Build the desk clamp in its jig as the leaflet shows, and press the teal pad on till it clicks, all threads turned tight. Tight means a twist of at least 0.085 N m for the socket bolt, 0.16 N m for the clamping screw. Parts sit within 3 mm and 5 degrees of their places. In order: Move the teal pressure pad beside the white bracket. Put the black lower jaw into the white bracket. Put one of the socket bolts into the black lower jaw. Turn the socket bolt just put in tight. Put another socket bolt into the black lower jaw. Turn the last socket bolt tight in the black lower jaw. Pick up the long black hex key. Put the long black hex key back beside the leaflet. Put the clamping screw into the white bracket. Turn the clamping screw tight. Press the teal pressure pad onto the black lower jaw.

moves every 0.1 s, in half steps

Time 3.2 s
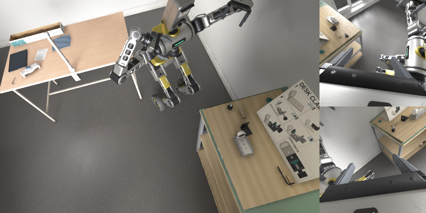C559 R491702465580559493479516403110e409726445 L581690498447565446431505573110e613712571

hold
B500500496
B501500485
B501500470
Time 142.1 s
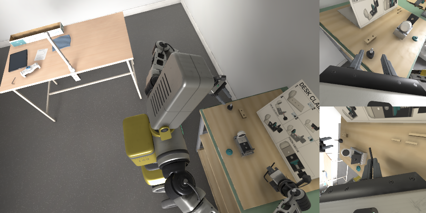C559 R605753304497576565567550445005e548702227 L573758406560559446432501427051e479697460

R563524489478418442500 L514540496
R561526490479414448500 L506522495e516506497
R561530490477414453500
R555538491481424462500 L502500499
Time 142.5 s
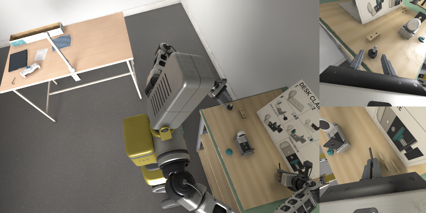C559 R618759302493587549599511495005e559703242 L575764406561558447434500425051e482700460

R541546493487444475500
R524544496492466486500
R510536498
R502524499
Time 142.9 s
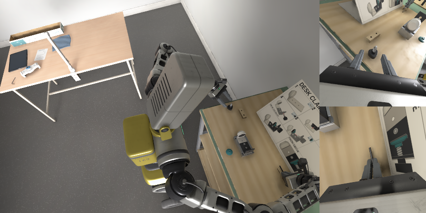C559 R624767301490591541597500523005e563705253 L575764406561559447434500425051e482700460

hold
hold
hold
R497502499503500501500
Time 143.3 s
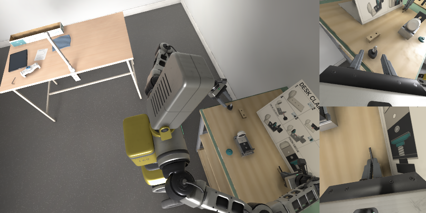C559 R624769301490591541597500523005e563705254 L575764405561559447434500425051e482700460

R497506499
R497508499503500501500
R498506501
R498506501
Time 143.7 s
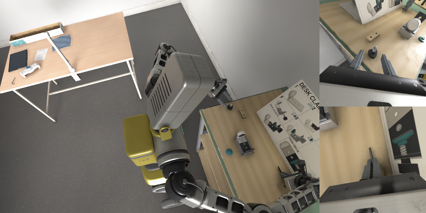C559 R624770301490590543597500523005e563706254 L575764405561559447434500425051e482700460

R500504500500500500511
hold
hold
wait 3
L506510493
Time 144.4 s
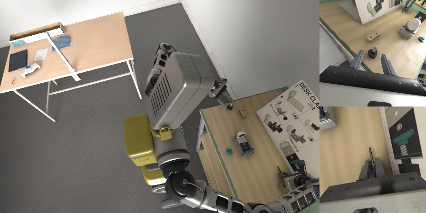C559 R624771301490590542597500523016e563707254 L575764405561559447434500425051e482700460

L512518488
L514520487501500502500
L513516490
L511512491
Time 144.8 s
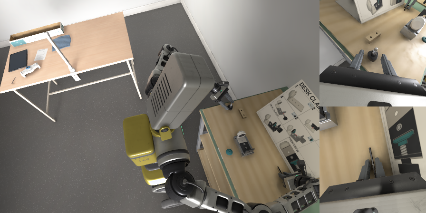C559 R624771301490590542597500523016e563707254 L578768403561559447434500425051e486702459

L507512492
L506510493
L505508496
L504504498
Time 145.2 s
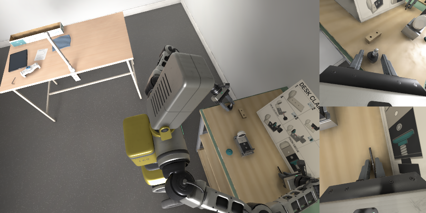C559 R624771301490590542597500523016e563707254 L580770402561559447434500425051e488703458

hold
L502500499
L502500499500500500460
L500500500500500500460
L500500500500500500469
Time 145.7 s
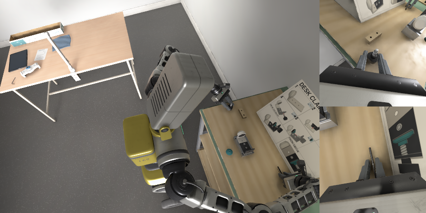C559 R624771301490590542597500523016e563707254 L580770401561559447434500425031e489703458

hold
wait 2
L500490500
L499476498
L499458494498498501500
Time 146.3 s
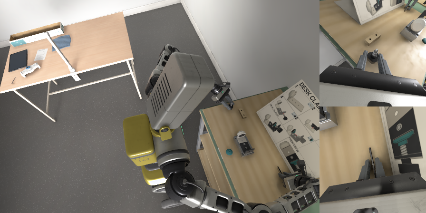C559 R624771301490590542597500523016e563707254 L580766401561559447434499425031e489702458

L501446487495494504500
L502446475490488511500
L503454463485484515500
L506458454481480517500
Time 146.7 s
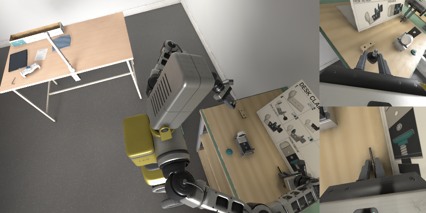C559 R624771301490590542597500523016e563707254 L580756395561560448442488419031e490696459

L505460447480476520500
L505462438476472524500
L508460431470468526500
L509458417466460531500
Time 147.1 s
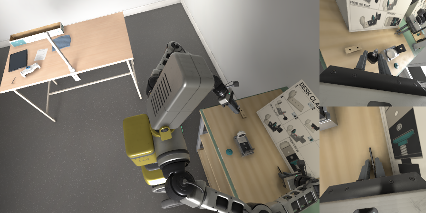C559 R624771301490590542597500523016e563707254 L582747381561561449465464414031e496697457

L510458406464456536500e564528471
L511464397459452540500e580530458
L512470389455448542500
L511482388454446545500
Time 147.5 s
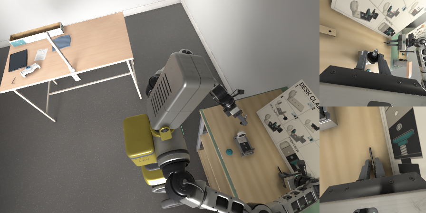C559 R624771301490590542597500523016e563707254 L584740359560564452510435425031e511704448

L510492386454446545500
L512504385454446545500e574556406
L512514385454446545500e565554394
L510524386455448542500e547560389
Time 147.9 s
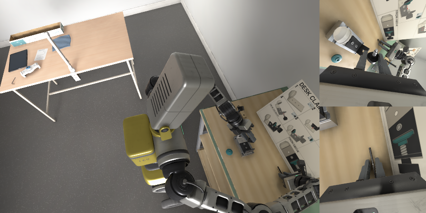C559 R624771301490590542597500523016e563707254 L587742334557568453557427462031e528716428

L509532388455448542500e529564388
L510544395457450541500e512562389
L511552403460454538500e498558398
L513556431467462530500e488548424
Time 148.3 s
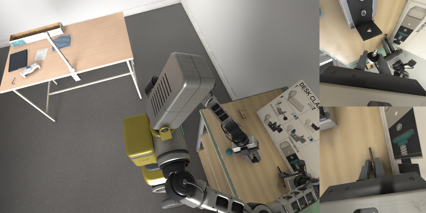C559 R624771301490590542597500523016e563707254 L589751312553570452582443508031e531729405

L514556463477474521500
L513542494487488510500
L509526509496496502500
L505512511
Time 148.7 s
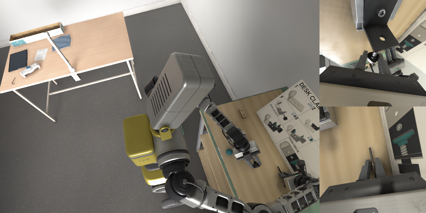C559 R624771301490590542597500523016e563707254 L591759311553570451584450519031e528735399

hold
hold
hold
L501500506
L499500513
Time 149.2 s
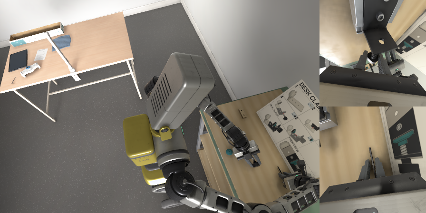C559 R624771301490590543597500523016e563707254 L592759312553570451584450519031e528735400

L498500516
L497500517
L497500519
L497500519
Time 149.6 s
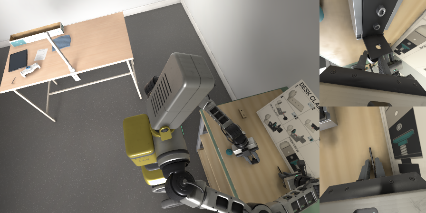C559 R624771301490590542597500523016e563707254 L591759316553570451584450519031e527735403

L498500514
L499500512
L498500510
L498500510
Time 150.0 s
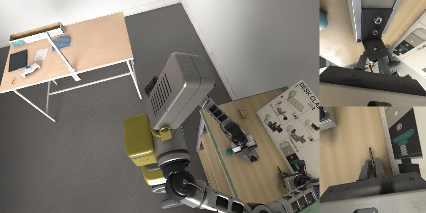C559 R624771301490590543597500523016e563707254 L590759318553570451584450519031e526735406

L499500507
L498500505499500503500
L499502503498500514500
L498502501494500527500e517482499
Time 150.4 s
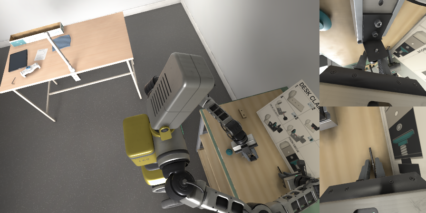C559 R624770301490590542597500523016e563707254 L590760319548573450588456520031e526735406

L498500501490500542500
L498502501488500551500
L497502499488500556500
L497500499486500557500
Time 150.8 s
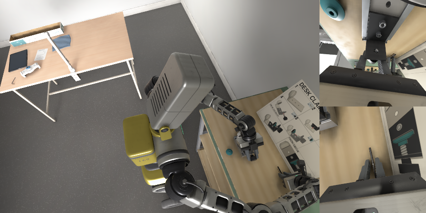C559 R624771301490590542597500523016e563707254 L589760319518581444597493522031e531730403

L496498500487500559500
L496498500487500559500
L497500499488500556500
L499502498489500549500
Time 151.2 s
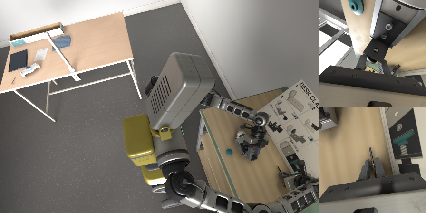C559 R624770301490590542597500523016e563707254 L588759319485575435591537520031e536725395

L499502498492500536500
L499504498494500527514
hold
hold
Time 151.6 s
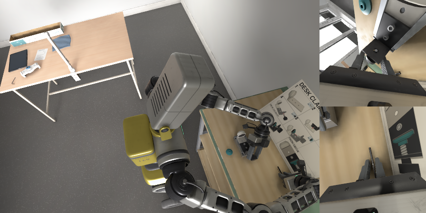C559 R624771301490590542597500523016e563707254 L588759319473568432584552519045e539722389

L500502500502500499500
hold
L500500500500500500500
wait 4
Re495518502
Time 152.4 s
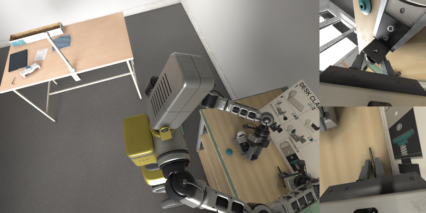C559 R624771301490590542597500523016e563707254 L588759319473569433584551519045e539722389

Re492530506
Re491530509
Re491526510
Re492526512
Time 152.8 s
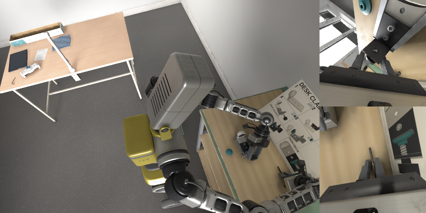C559 R624770301490590543597500523016e561713255 L588759319473569433584551519045e539722389

Re493526514
Re494524516
Re494522516
Re493522518
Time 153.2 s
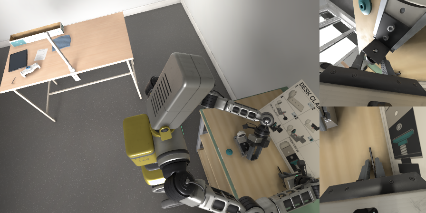C559 R624771301490590543597500523016e560718259 L588759319473569433584551519045e539722389

Re495520518
hold
hold
hold
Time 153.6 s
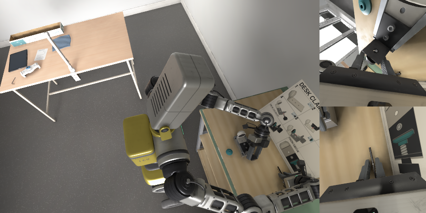C559 R624771301490590542597500523016e559720261 L588759319473569433584551519045e539722389

R501490497 L503494507
R502476495 L507484515
R500454491502500499500 L510470528
R496434491505498498532 L512460543503500497516
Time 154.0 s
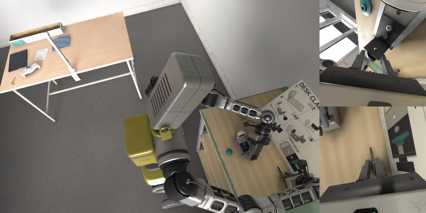C559 R624766300490590543597500523016e559719259 L589756322473569433584551519045e540720391

R481416497514496496500 L502456558510502487500
R463406510524494494500 L490458570516502477500
R445406520534492489500e464528453 L479464580521504469500
R434412529543490488500e454540457 L472470585523504463500
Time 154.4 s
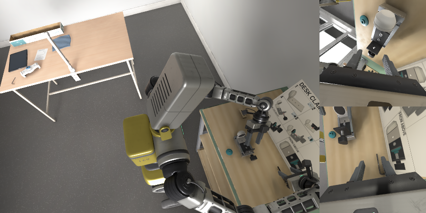C559 R617746301493582556596490526048e554721250 L588747337484579441591535522061e537720406

R422426537549488487500e443550460 L468480589526504460500
R411442542554486484500e430562466 L469490586526506460500
R403472543560486482500e411576478 L477512561521506469500
R401504544563484483500e396586494 L487532530513504481500
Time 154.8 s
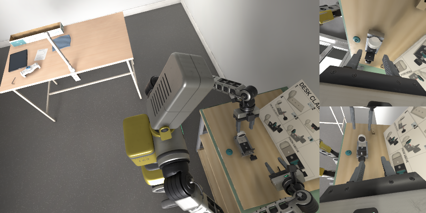C559 R599734310495556583591468527048e540734242 L582745354506590456597505523061e529720424

R413536541557486485500e394582512 L496534506507502490500
R430558536549490487500 L501526497
R461566526533492490500 L503514497
R490564517517496494500 L501504497
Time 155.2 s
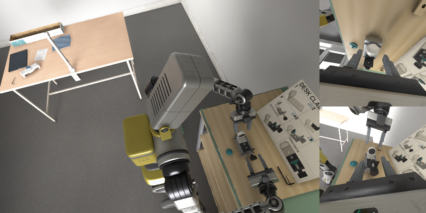C559 R584744317492526596585451520048e521748246 L581751354510591459598500522061e527722425

R507548510508498499500
R510530507
R508512503
R504504500
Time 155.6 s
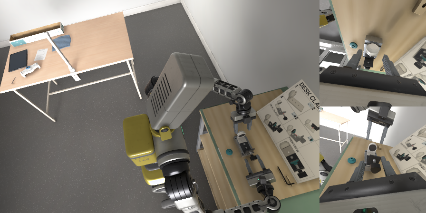C559 R586752318491522597584450519048e521749249 L582751354510591459598500522061e527722424

hold
hold
R505508502 L501512493
R510518507 L501524488
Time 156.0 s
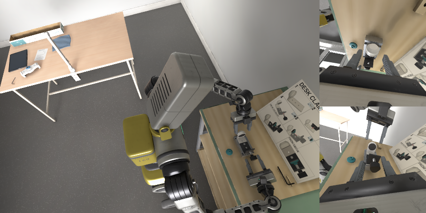C559 R586753319491522597584450519048e521749250 L582752353509591459598500522061e527722424

R512520508500498500500 L501528488500498500500
R511518506 L502524490
R509514505 L500520491
R506512504498500501500 L500516491
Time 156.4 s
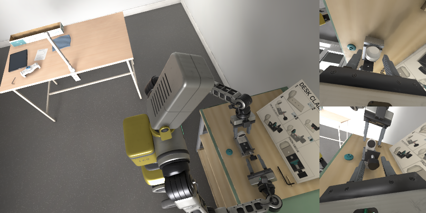C559 R589756320490522597584450520048e523749252 L582757351510591459597500523061e526725422

R506508504 L499512494
R505508502 L500508496
L501506497
R501502502
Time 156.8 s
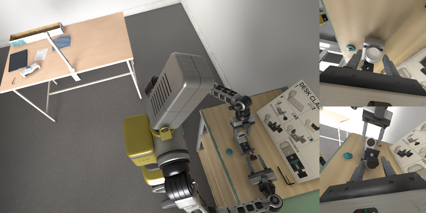C559 R589758320490523597584450520048e524749252 L582759350510591459597500523061e526725422

hold
L500500500
R502500499500500500460 L500500500500500500460
R502500499500500500460 L500500500500500500460
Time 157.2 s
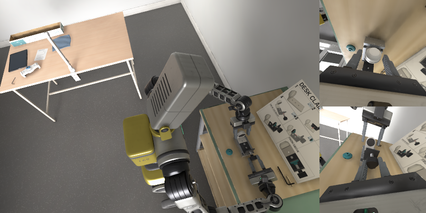C559 R590758321490523597584450520031e524749252 L582759350510591459597500523046e526726422

R500500500500500500469 L500500500500500500460
L500500500500500500490
L500500500501500502490
L500500500501500502490
hold
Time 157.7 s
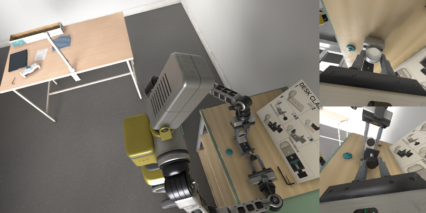C559 R590758321490523597584450520030e524749252 L582759350510591459597500523044e526725421

hold
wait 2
R500502500489500549500
R497502499478500598500e545478502
R498500501473500615500
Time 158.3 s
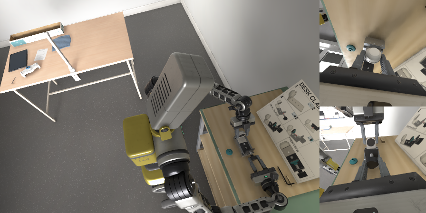C559 R589758321479526594597494523030e529747252 L582759350509591459597500523044e526725421

R498500501473500615500 L500500500500500500500
R500498500475500610500
R500498500475500597500
R500498500483500569500
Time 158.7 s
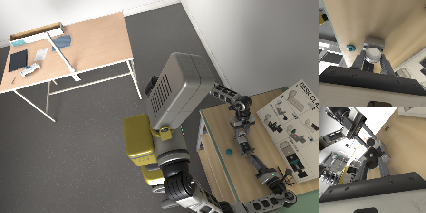C559 R589758321460519590573566518030e540741256 L582759350510591459597500524044e526725421

R500498500492502532514
R502498499508502468500e485510496
R502500499521500414500
R500502500526500387500
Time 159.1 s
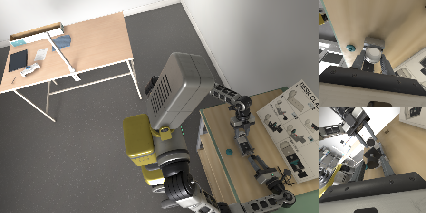C559 R589758321468524592590538522044e538742255 L582759350510591459597500523044e526725421

R500502500526500383500
R500502500526500383500e440532489
R502500499528500382500
R502500499528500382500
